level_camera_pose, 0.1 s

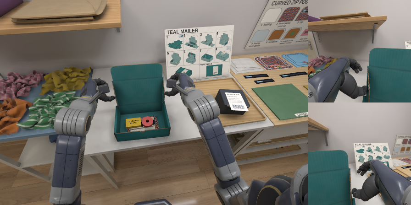R 67 405 444, -48 72 50, 41 -32 85, 48, tips 15 16 124, 24 78 125, 6 79 125, -10 40 66, -21 39 60. L -186 404 413, 35 72 60, 60 33 -73, 47, tips 15 -16 124, 24 -78 126, 6 -78 125, -10 -41 66, -21 -39 59. Base. Head -7 49. Camera 1412, 0 75 66, 100 0 0
R517601361452572550541468585048t500500500i500500500m500500500r500500500l500500500 L453601353535572560560533427047t500500500i500500500m500500500r500500500l500500500 B500500500 E500500

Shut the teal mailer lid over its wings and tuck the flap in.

R516602361440569540535478591050t502499500 L454602354549569553555522420049t502501500m501501500 E501500
